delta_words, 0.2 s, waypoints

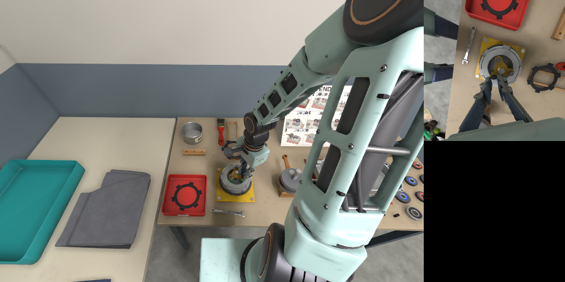R 129 633 357, 0 100 -1, -49 0 87, 16. Base. Camera 752, 0 77 63, 100 0 0

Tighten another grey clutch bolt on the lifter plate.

R right 0 tipaway 0 B500500500
